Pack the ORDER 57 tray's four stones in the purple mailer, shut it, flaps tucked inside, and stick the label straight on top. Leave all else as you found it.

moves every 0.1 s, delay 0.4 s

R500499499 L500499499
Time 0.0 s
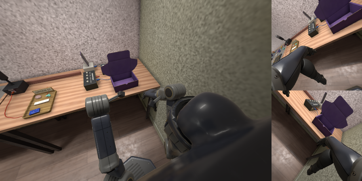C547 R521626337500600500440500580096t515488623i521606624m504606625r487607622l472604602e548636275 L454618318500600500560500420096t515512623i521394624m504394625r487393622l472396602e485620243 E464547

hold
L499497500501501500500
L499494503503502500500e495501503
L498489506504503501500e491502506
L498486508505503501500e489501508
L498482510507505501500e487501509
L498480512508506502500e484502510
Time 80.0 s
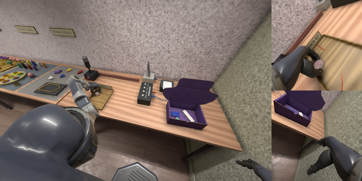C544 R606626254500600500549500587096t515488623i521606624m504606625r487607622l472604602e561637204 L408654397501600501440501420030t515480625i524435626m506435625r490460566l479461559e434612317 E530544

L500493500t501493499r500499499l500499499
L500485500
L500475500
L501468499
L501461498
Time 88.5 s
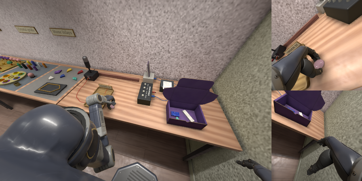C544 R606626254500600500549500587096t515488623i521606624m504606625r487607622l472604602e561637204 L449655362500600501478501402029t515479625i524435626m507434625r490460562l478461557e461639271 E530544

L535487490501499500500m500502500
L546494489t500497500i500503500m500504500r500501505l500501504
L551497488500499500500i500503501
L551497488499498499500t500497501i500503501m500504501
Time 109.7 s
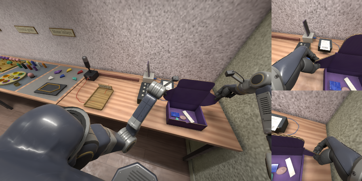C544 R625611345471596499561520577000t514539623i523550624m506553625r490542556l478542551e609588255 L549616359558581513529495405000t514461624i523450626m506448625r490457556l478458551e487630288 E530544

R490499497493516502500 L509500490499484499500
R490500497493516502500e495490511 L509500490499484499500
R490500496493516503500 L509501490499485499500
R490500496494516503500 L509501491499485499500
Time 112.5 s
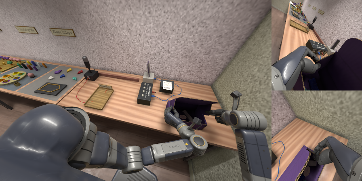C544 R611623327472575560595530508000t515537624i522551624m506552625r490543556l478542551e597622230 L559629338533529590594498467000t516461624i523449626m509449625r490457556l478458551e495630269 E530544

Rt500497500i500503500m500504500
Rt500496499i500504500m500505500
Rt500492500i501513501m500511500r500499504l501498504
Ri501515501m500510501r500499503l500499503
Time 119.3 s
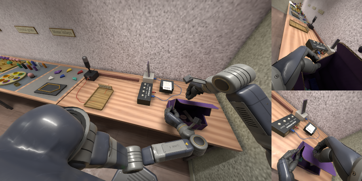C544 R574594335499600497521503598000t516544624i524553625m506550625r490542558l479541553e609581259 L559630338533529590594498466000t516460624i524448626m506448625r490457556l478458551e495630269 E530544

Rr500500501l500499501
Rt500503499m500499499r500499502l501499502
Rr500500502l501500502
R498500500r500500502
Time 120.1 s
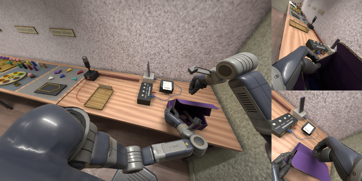C544 R577592340498600493521507598000t516544624i524553625m506551625r490542560l479541554e608579261 L559630338533529590594498466000t516460624i524448626m506448625r490457556l478458551e495630269 E530544

Rt499489502i501512503m500507502r500498504l501499501
Rt499469503i501529504m500524505r500497525l503494511
Rt498460502i499543500m501543503r496522555l501504539
Rt501463499i499537497m498541500r496556556l496536552
Rt501472496i496522495m498533495r496561534l492567535
Rt500482496i497511497r500541508l493560509
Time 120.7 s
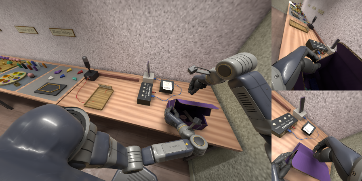C544 R577592340498600493521507598015t515533626i525566628m506559627r491538567l480538557e608579261 L559630338533529590594498466000t516460624i524448626m506448625r490457556l478458551e495630269 E530544

Rr502517499l496529495
Rr501510499l499511495
hold
Rr500504499
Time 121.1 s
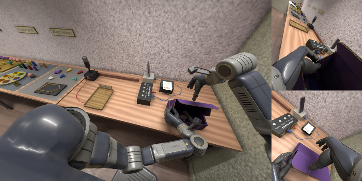C544 R577592340498600493521507598095t516493624i521601626m505604626r486596623l473594607e608579261 L559630338533529590594498466000t516460624i524448626m506448625r490457556l478458551e495630269 E530544

hold
hold
hold
hold
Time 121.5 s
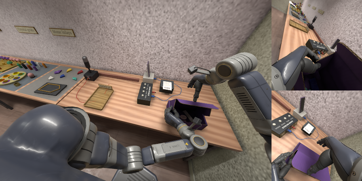C544 R577592340498600493521507598096t515488623i521604625m505607625r488607622l472605602e608579261 L559630338533529590594498466000t516460624i524448626m506448625r490457556l478458551e495630269 E530544

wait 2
R499504501t500502501i500499501m499496501r500497500l500498501
R499509502t500504501i500497501m499495500r500496500l500497502
R499511502t500508502m500498500r500496500l500497502
R499510502t500504501i500496500m500498500r500497500l500499501
R499510502501501500500t500506502i500497501r500497500l500497502
R499510501t501515503i500493502m500495501r500495500l500496502 Lt504466481i493520490
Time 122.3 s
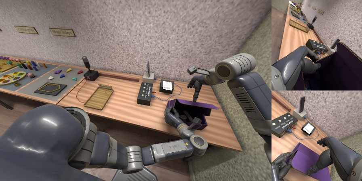C544 R577594340498600493521507598096t515490624i521603625m504604625r488604622l472603603e608580261 L559630338533529590594498466000t516460624i524448626m506448625r490457556l478458551e495630269 E530544

R498511497499500500500t500501499i500497499m500495500
R497511493i500499499r500495500l500498501e502506495
R497511491499500500500i500502498m500496499l500498501e503505494
R497512491t500499499i500498499m500495500r500496500
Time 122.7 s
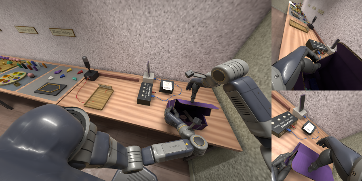C544 R577599341498600494522506597086t515499626i521599626m504601625r488600622l472599605e608583260 L559630338533529590594498466000t516460624i525449626m506448625r490457556l478458551e495630269 E530544

R497511493498500500500t500502500i500498500m500499500l500497501
R498510496497500500500t501514501i500492501m500496500r500497500l500496502
R498509498497500501500t501527499i500486501m500493500
R498509498497500501500t502529498i500485501m500491500r500497500l500497501
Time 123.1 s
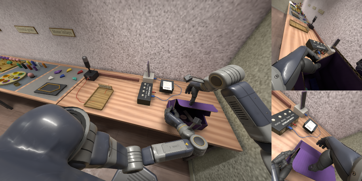C544 R577603338498600492522508597082t515499625i521596625m504595625r488594622l472597606e609586257 L559630338533530590594498466000t516461624i526449626m506448625r490457556l478458551e495630269 E530544

R499509499497500500500t502534494i500483499m500490499r500497500
R499509500498500500500t502523494i500488498m500491499
R499508501498500500500t501509498i500497499m500496500l500499501
R500508501t500494501i500503500m500498501r500494500l500494501
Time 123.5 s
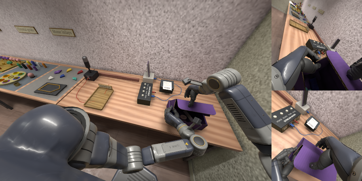C544 R576607337497599487521513597054t515516625i521582626m504588625r488591622l472592608e608587257 L559630338533530590594498466000t516461624i526449626m506448625r490457556l478458551e495630269 E530544

R500509501499500500500t499478502i500514501m500507501r500499500l500499500
R500510501t499485501i500506500m500499500r500492500l500494501
R500509501t500480501i500509500m500505500r500501500l500501500
R499508501t500488500i500502500m500501500r500499500l500499500
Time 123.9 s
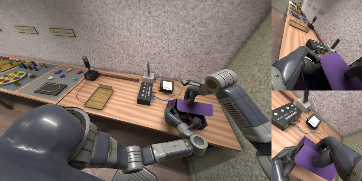C544 R576610337497599484521517596035t516528623i521574625m504581625r488588622l472589609e608588258 L559630338533530590594498466000t516461624i526449626m506448625r490457556l478458551e495630269 E530544

R499507500502500500500t500489500i500502500m500502500
R499505501504500499500t500498500i500497500m500497500r500497500l501497500
R500505501505500498500t501510501m500498500r500495500l500496500
R499505500506500498500t501512501
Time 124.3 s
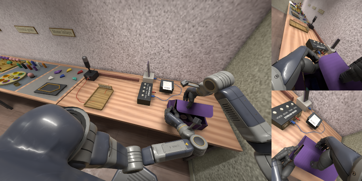C544 R577613337496598483521518596063t515507624i521585626m504585625r488585622l472587609e607589258 L559630338533530590594498466000t516461624i526449626m506448625r490457556l478458551e495630269 E530544

R499505500506500499500t501510500l500498500
R500504500507501499500
R500502500508501498500e503507490
R499502501508500498500
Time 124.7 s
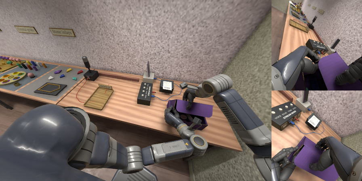C544 R577614338498599489521511597058t515509625i521582626m504583625r488581622l472583609e608592255 L559630338533529590594498466000t516461624i526449626m506448625r490457556l478458551e495630269 E530544

R499502501507500498500
R499503501506500498500
R499503501506500498500
R500503501506500499500
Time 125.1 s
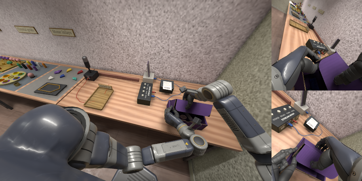C544 R577615339500600499522501598055t515513624i521582626m504583625r488580622l472582609e609595252 L559630338533530590594498466000t516461624i526449626m506448625r490457556l478458551e495630269 E530544

R500503502506500499500
R499503502505500499500
R499502502505500499500 Lt505465481i492520490
R500502502505500499500
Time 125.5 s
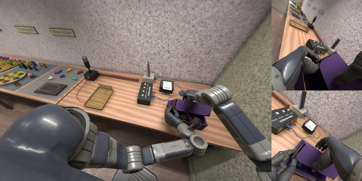C544 R577616340502600507522493597054t515514624i521582626m504583625r488580622l472582609e609598249 L559630338533530590594498466000t516461624i526449626m506448625r490457556l478458551e495630269 E530544

hold
R499502501502500499500
R499501501
hold
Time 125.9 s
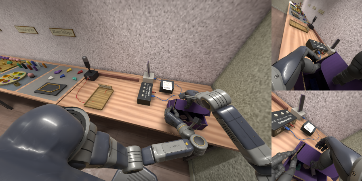C544 R577616341503599514521486597054t515513624i521582626m504583625r488580622l472582609e609600246 L559630338533529590594498466000t516461624i525449626m506448625r490457556l478458551e495630269 E530544

hold
Rt500506500i500496500m500496500r500496500l500496500
hold
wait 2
Rt501504500
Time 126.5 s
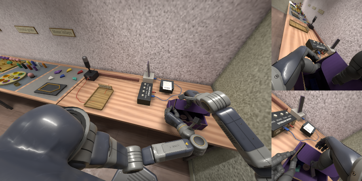C544 R577617341503599515521484596054t515513624i521582626m504583625r488580622l472582609e608601246 L559630338533529590594498466000t516461624i525449626m506448625r490457556l478458551e495630269 E530544

hold
hold
hold
hold
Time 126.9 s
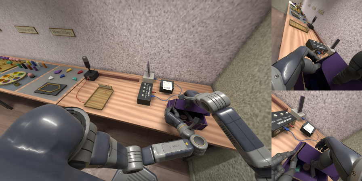C544 R577617341503599515521484596048t515516624i521579626m504579625r488576622l472578609e608601246 L559630338533529590594498466000t516461624i525449626m506448625r490457556l478458551e495630269 E530544

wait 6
Rt501507499i500496499m500496499r500496500l500496500
hold
Rm500497500
Ri500499500
hold
hold
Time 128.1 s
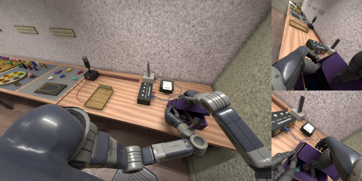C544 R577617341503599515521484596045t515517624i521576625m504577625r488574622l472576609e608601246 L559630338533529590594498466000t516461624i525449626m506448625r490457556l478458551e495630269 E530544

Rt501506500i500498500m500498500r500498500l500498500
hold
hold
hold
hold
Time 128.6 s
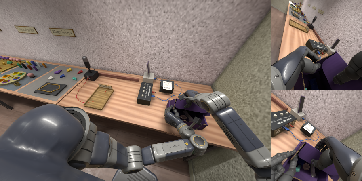C544 R577617341503599515521484596041t515519624i521575625m504575625r488572622l472575609e608601246 L559629338533529590594498466000t516461624i525449626m506448625r490457556l478458551e495630269 E530544

Lt502481493i496511496m500505498
Rt501507499i500498500m500498500r500498500l500498500 Lt500499500i500501500m500501500
Lt500502500i500499500m500499500
Rr500499500 Lt500502500i501495501m500497500
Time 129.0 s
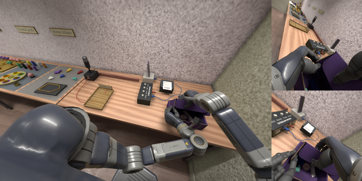C544 R577617341503599515521484596038t515520624i521573625m504574625r488571622l472573609e608601246 L559629338533529590594498466000t516461624i525449626m506448625r490457556l478458551e495630269 E530544

Ri500498500r500498500 Lt500503499i500495500m500496499
Lt500507500i500489500m500491500r500501502l500501501
Ri500497500m500498500l500499500 Lt499508500i500485499m500490500r500503503l501502505
Rr500498499 Lt499505500i500487499r500502506l500501503
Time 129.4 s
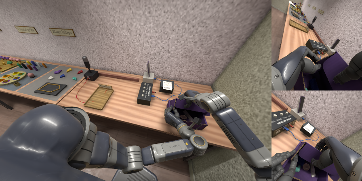C544 R577617341503599516521484596036t515521624i521572625m504573625r488570622l472571609e608601246 L559629338533529590594498466002t516464625i524448626m506447626r490457556l478458551e495630269 E530544

Li500495499r500501504l501501505
Rt501507499 Li500501500m500499500l501501504
R499500499r500499500 Lr500499504
Ll500501502
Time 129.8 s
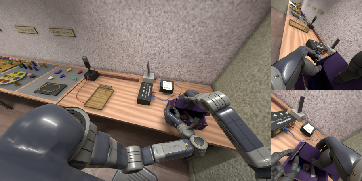C544 R577617341503599516521484596036t515521624i521572625m504572625r488570622l472570609e608601246 L559630338533529590594498466020t515471625i524435626m506436625r490460559l478460554e495630269 E530544

Ri500497499m500497499l501499500 Lr500500502l500500502
Lr500500502l500500501
L497499494r500501501
L495498484
